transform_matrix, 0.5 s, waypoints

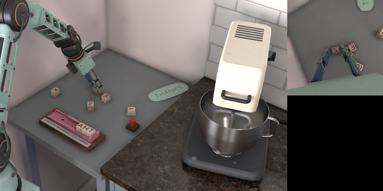R 640 80 889, 40 -14 -91, -34 -94 0, 44. Base. Camera -486 -730 1903, 70 37 -61, 49 -87 3
matrix: 0.852 -0.340 0.399 0.640 -0.308 -0.941 -0.144 0.080 0.424 0.000 -0.906 0.889; gripper: 0.044
base: 0.000 0.000 0.000

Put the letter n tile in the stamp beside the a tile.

matrix: 0.851 -0.339 0.400 0.642 -0.308 -0.941 -0.143 0.080 0.425 -0.001 -0.905 0.888; gripper: 0.019
base: 0.000 0.000 -0.001
